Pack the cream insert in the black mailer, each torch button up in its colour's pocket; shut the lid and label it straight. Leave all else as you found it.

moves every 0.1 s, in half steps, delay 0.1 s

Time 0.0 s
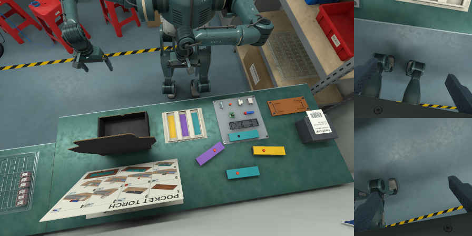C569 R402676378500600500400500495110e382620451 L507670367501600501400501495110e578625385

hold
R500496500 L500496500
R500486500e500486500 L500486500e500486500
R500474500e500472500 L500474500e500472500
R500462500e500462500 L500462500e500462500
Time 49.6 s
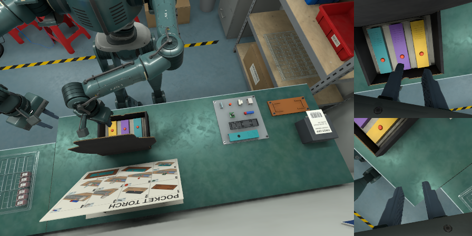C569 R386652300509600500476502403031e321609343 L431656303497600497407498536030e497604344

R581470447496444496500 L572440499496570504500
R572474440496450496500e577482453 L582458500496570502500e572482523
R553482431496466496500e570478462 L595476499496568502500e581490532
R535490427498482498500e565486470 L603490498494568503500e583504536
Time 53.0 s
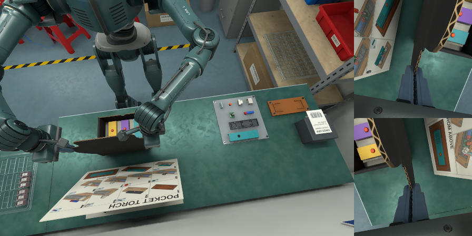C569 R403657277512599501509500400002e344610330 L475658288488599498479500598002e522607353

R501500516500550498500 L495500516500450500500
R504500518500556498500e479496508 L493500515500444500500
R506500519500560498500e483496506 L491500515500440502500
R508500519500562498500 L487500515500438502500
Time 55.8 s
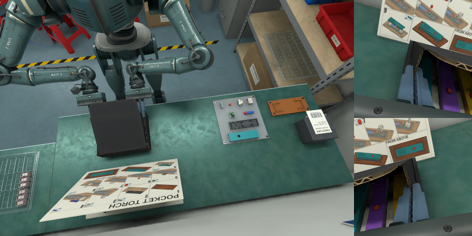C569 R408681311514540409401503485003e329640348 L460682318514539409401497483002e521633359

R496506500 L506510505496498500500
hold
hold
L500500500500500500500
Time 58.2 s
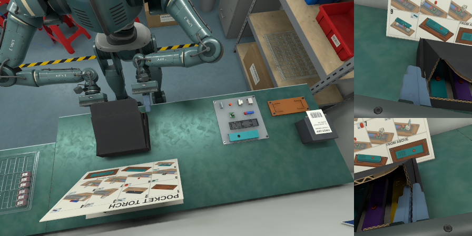C569 R408683311514536408401503486002e329641348 L468676323509554416401512497000e533620363

L498462474538538461500e509398493
Re500500500 L496462474538540457500e501402494
L498464476536542459500e494410497
L498464476536544459500
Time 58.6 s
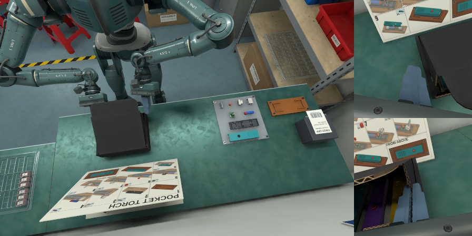C569 R408683311514536408401503486002e329640348 L468668317506573432413537532000e534598362

L492476475532548461500
L483490472525552466500
L477502472521556470500
L473510471517560473500
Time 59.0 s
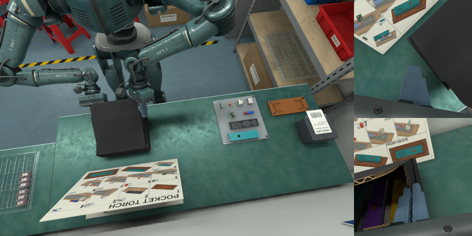C569 R408683311514536408401503486002e329640348 L465664311503584446443546569000e529587360

L471514471514564477500e471482485
L471516471512566477500e471482485
L471514471512564477500
L471516471512564477500
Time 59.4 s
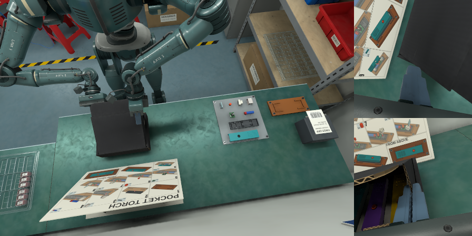C569 R408683311514536408401503486002e329641348 L459668305494590456490543590000e523584357

L471516471512564477500
L473516471514564475500
L473514471514564477500
L473514471512564477500
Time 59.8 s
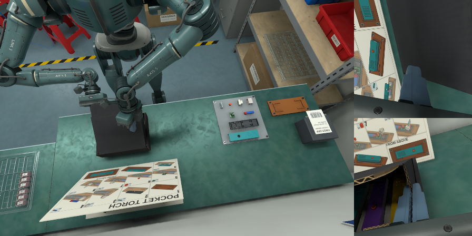C569 R408683311514536408401503486002e329640348 L452671298492595470539531587000e514586351

L474516474512564477500
L474516474512564477500
L477516472512564477500e442528477
L477516472514562479500e438528480
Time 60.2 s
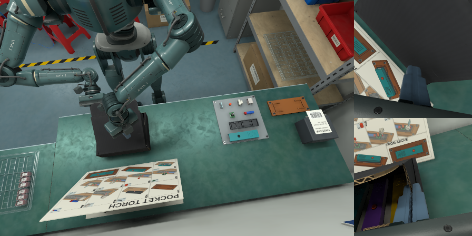C569 R408683311514536408401503486002e329640348 L447674292497598483579513560000e503592346

L478522478515558485500e441536482
L482528482515552489500
L487528487514544495500
L489530491514536499500
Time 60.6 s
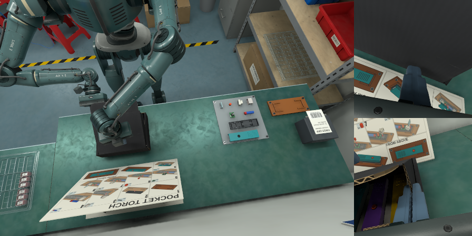C569 R408683311514536408401503486002e329641348 L443680288500600496597501526000e491601343

L493522493510524499500
L496510498
hold
hold
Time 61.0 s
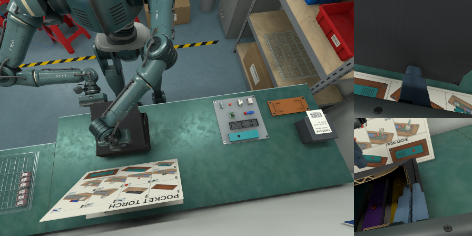C569 R408683311514536408401503486002e329641348 L442683287500600500599500515000e487605343

hold
L498506496
L497512494
L493516493
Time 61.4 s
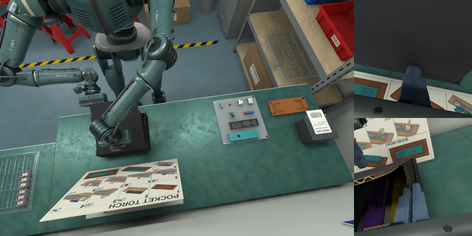C569 R408683311514536408401503486002e329641348 L442684287500600500599500516000e486606343

R498500500500502500512 L495514491
hold
hold
L500502500
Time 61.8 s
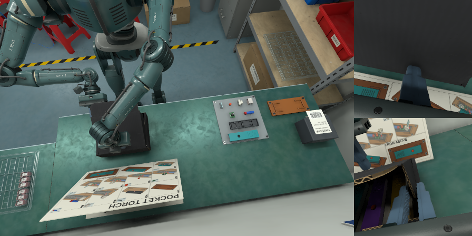C569 R408683311513536408401503487014e330641348 L441686286500600500599500516000e484608343

R502498502
R498490518
R497484532
R503484536506498501500
R515488532516498503486
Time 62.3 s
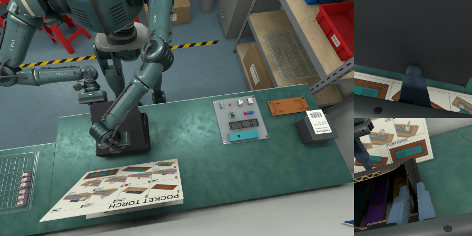C569 R408680316514537408401503486014e329641349 L441686286500600500599500516000e484608343

R538498522531500507500e536500475
R559504518545498510500e560498463
R562504528555498511500e564498464
R554502545561498512500e563500470
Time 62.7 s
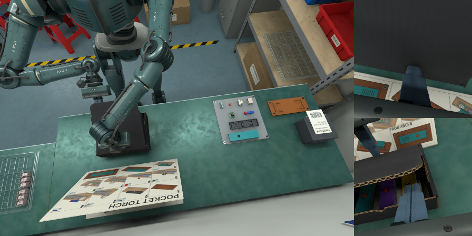C569 R417680321512560421401501486000e340641343 L441686286500600500599500516000e484608343

R542498564565498512500e558504477
R529492575565498510500e550502483
R523490578563500510500e545482474
R519490572557500509500e539462469
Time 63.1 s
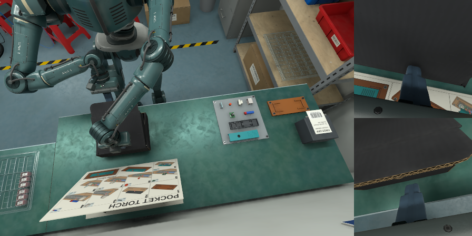C569 R425679335507591458401500485000e351640337 L441686286500600500599500516000e484608343

R517490560548500506500e530460475
R512492545538500506500e520470482
R506496525522500504500e511482489
hold
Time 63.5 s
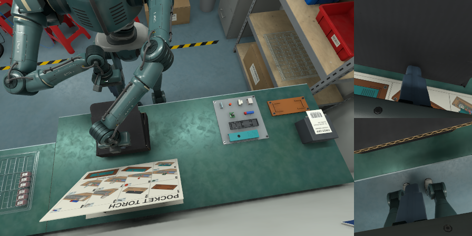C569 R428676347502599489401500484000e356634333 L441686286500600500599500516000e484608343

hold
hold
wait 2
R498502500
hold
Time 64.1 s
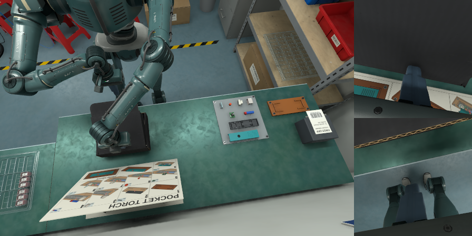C569 R428677347502599490401500484000e356634333 L441686286500600500599500516000e484608343

hold
hold
L500508498
L500516496
R500502498 L500522496
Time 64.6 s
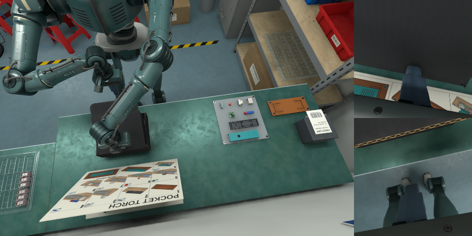C569 R428676347502599490401500484000e356634333 L441686285500600500599500516000e484609343

L500530496
L500532496
R500500498 L500532496
hold
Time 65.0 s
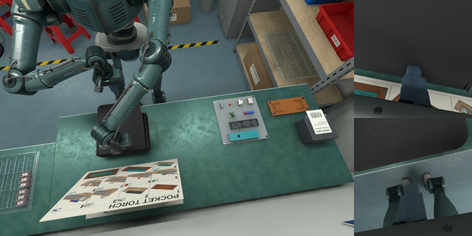C569 R428677347501599490401500484000e356634333 L441690286500600501599500516000e482611343

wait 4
L500512496
hold
hold
R507500472
R513502451 L500510496
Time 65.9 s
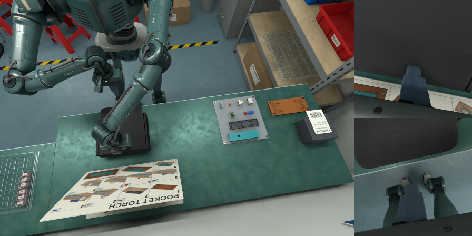C569 R428677347502599490401500484000e356633333 L441690285500600501599500516000e482611343

R511520447
R508540459
R502556474
R501562488
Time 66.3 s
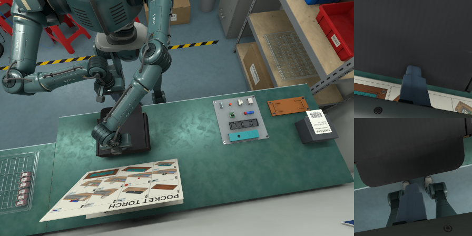C569 R431682337501599490401500484000e355635334 L441690285500600501599500516000e482611343

R501558494
R500552496
R501548494
R500552496
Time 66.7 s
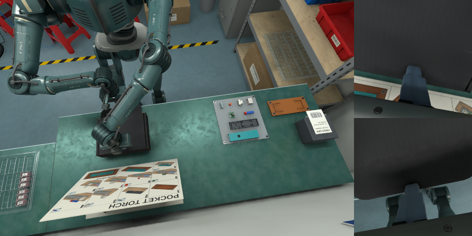C569 R431693335502599489401500484000e355640336 L441689285500600500599500516000e482611343

R500552498e501514508
R498548496
R498532496
hold
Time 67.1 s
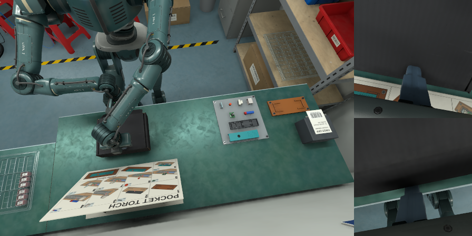C569 R431703335501599490401500484000e355642338 L441689286500600501599500516000e482611343

hold
hold
R501498494496500500500
R501496494494500499500
R501494492492502499500
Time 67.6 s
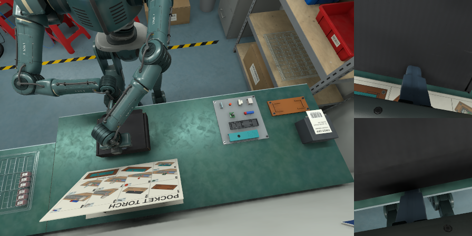C569 R431703335502599488401500484000e355642338 L441689286500600501599500516000e482611343

R501492490492502497500
R501492490492500497500
R501490490490500499500
R501486490490500499500
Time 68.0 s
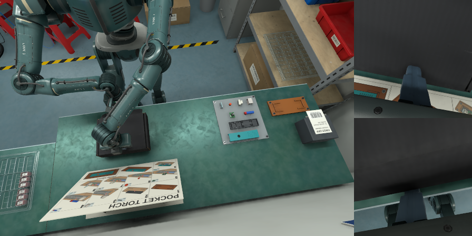C569 R431702335503599483401500484000e354642338 L441689285500600500599500516000e482611343

R501482488490502499500
R501476488490502497500 L500512500
R501472486490500497500
R501470484
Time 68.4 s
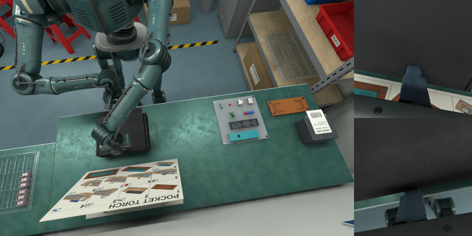C569 R431699335504597477401500484000e354641337 L441689284500600499599500516000e482611343

R502472482 L500514504
R502474480
R502474480500502500500 L499516506
R502474478502502500500 L499516506
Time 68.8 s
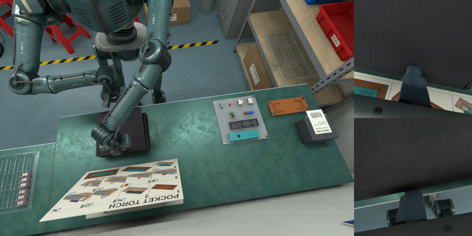C569 R431694333504597476401500484000e354639336 L441688284500600499599500516000e482611343

R504476478504500500500 L499516508
R504480478504500500500
R504484478506502501500 L499518508
R504484478506502501500 L499518506
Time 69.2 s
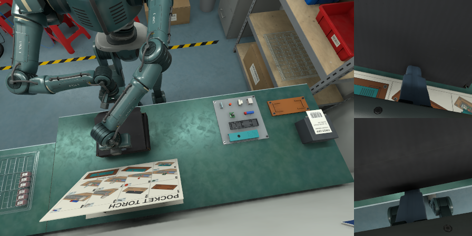C569 R431690331503598481401500484000e355637335 L441687284500600499599500516000e483610343

R504486478506500501500e503482490 L499516506
R504488476506500501500
R505492472506500501500 L499516508
R505494468506500501500 L499516508
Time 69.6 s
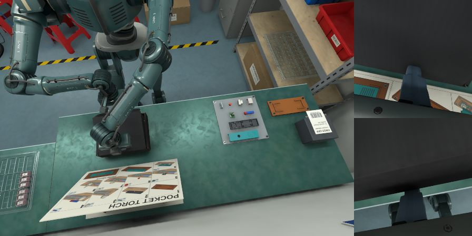C569 R432688328502599486401500484000e356635334 L441687284500600499599500516000e483610343

R505494470506500501500 L499516506
R504494480 L499516506
L499514506
R501496494
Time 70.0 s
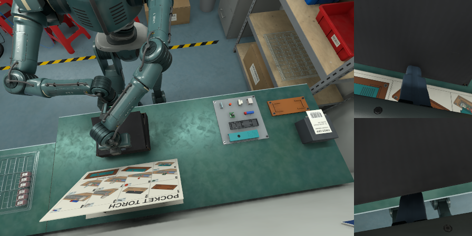C569 R433688324502600490401500484000e356634333 L441686284500600499599500516000e483609343

hold
L499512506
R500494496 L499504508506502501500
R500492496 L499494514510502501500
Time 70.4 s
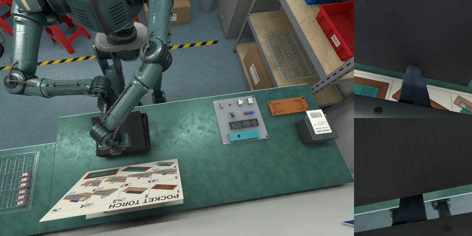C569 R433688324502599490401500484000e356634333 L441686284500600500599500515000e483610343

R500492496 L498482526514502501500
L495474536514500503500
L494472542514500503500
R500498498 L494476544514500501500e518476500
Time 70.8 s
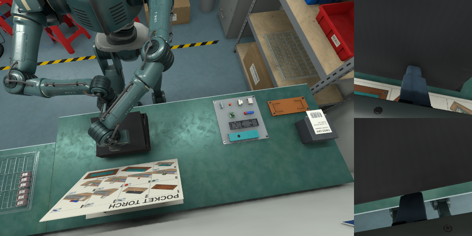C569 R433687323502599490401500484000e356634333 L440682291498599510599500515000e486607343

L495490532510500501500
L496504518
L497518512
L497526510
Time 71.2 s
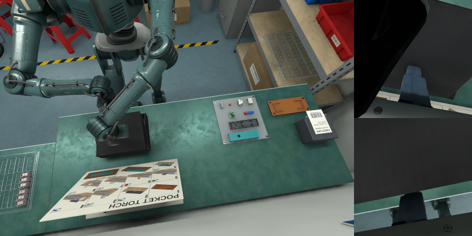C569 R432687324502600490401500484000e356634333 L439680295498599513599500515000e488605343

L497534512
L497536510
R500494498 L497536508
R499496508 L500524502
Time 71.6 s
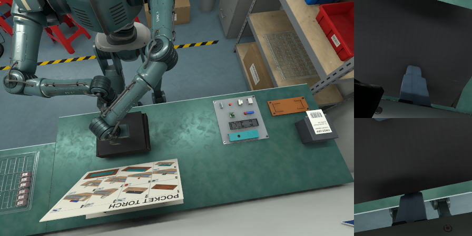C569 R432687324502599490401500484000e356634333 L439685297498599514599500515000e488608343

R498494518 L500520502
R495492530 L500520502
R492482537 L500520502
R492474543 L500522502
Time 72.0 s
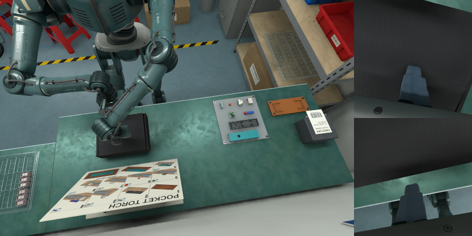C569 R431685330502599489401500484000e355634333 L439689298498599514599500515000e488610343

R493468550 L500520500
R493468552 L500518500
R494476540
R496484524
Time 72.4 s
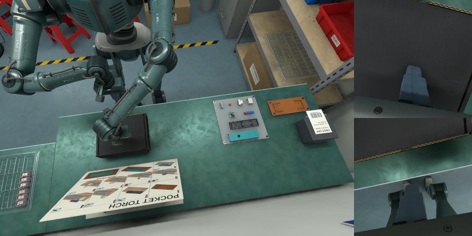C569 R430678340502599489401500484000e355634333 L439690298498599514599500515000e487611343

R497492512
L500518500502500500500
hold
hold
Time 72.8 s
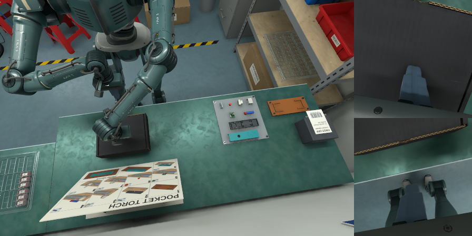C569 R430677342502599489401500484000e355634333 L439690298498599514599500515000e487611343

hold
hold
R502502496
R502500496
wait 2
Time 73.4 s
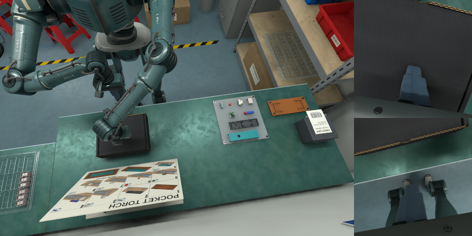C569 R430677342502599489401500484000e356634333 L439690298498599514599500515000e487611343

hold
L500492500
L500466500
L500448500e508464497
L502450502
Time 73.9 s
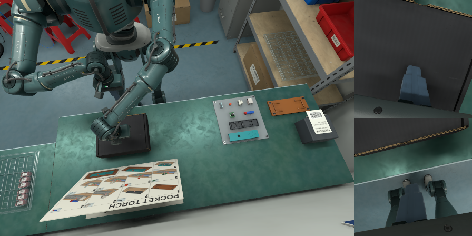C569 R430677341502599490401500484000e356634333 L439684298498599515599500515000e489607343

L500472500
L500492498
hold
L500500500
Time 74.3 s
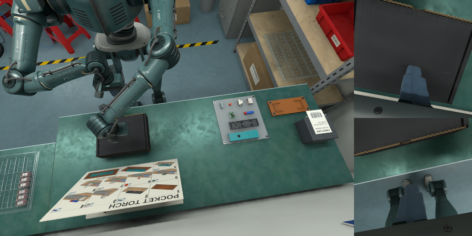C569 R430677341502599490401500484000e356634333 L439680298498599515599500515000e489605343

hold
B502503497
B504509492
B507516486
B510521481
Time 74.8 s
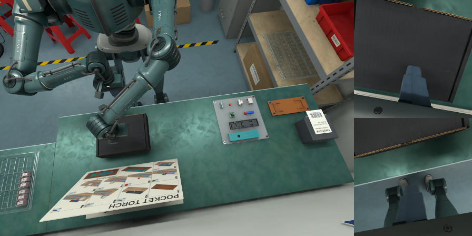C569 R432677340502599490401500487000e357634334 L440680296498599515599500513000e491605340

B513526476
B515530473
B517532470
B517534469
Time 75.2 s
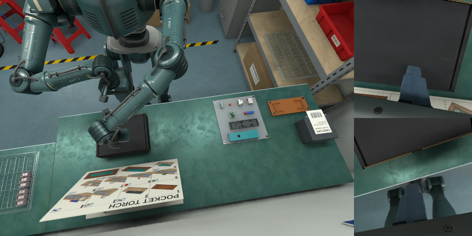C569 R438677335501599489400500494000e363634335 L443680291499599515600500505000e498605331

B518535468
B517533469
B516531471
B514528474
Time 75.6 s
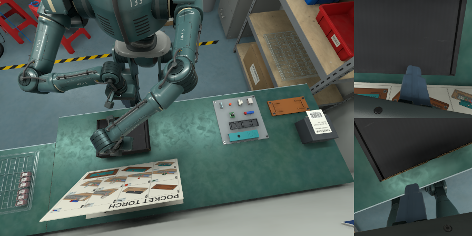C569 R445677329500599490400500504000e371634335 L446680284501599515600500496000e504605319

B512524478
B510519482
B507513487
B503507493
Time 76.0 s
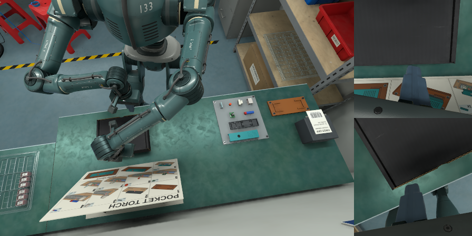C569 R449677324499599490400500510000e375634335 L447680280501599515599500490000e507605311

hold
hold
hold
hold
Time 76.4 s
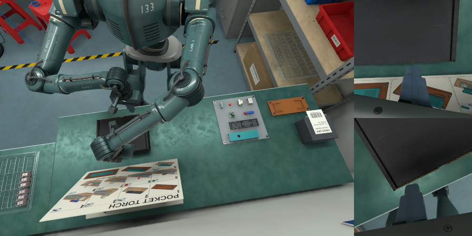C569 R449677325499599489400500510000e375634335 L447680280501599515599500490000e507605311

hold
hold
Le502510500
Le510526500
Le510536500
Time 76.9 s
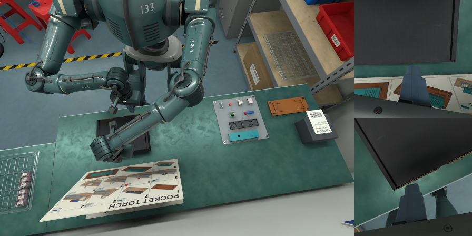C569 R449677325499599489400500510000e375633335 L447680280501599515599500490000e508607311

Le511542502
Le507546503
Le505544505
Le503540508
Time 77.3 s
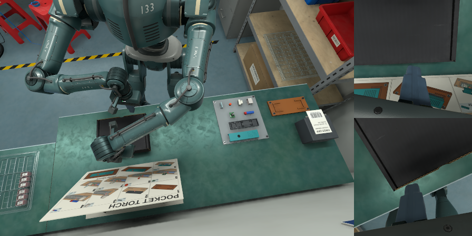C569 R449677324499599490400500510000e375634335 L447680280501599515599500489000e510616311

L500500500e497542509
R496500501500500500540 L506500501500500500540e501542508
R473496498502500500540 L530502507498504498540e531530503
R447492499502500500540 L559500513493510495540
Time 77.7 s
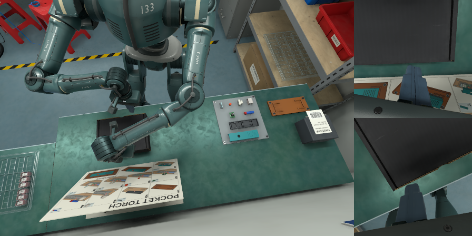C569 R447676324499599490400500510007e373633336 L450680281502599514599500488008e512624313

R425490498502500500540 L582498519491514493540
R413488498504500499540 L595498525491516493540
R404488496504500501540 L604500526491518493540
R404488496504500501540 L605500525493520493500
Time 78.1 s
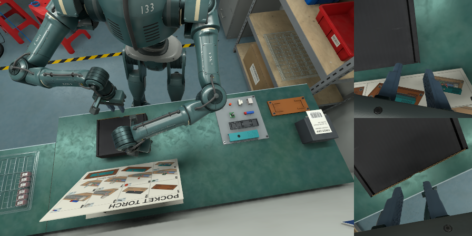C569 R428674324500600492400500510043e356629346 L469679285508600506597494477044e533626314

R404486498504500499540 L605500525492518491500
R402486498504500499540 L605498525490518491500
R402486496502500502540 L604498526490518491500
R404488496502500502540e449462571 L604498526491518493500
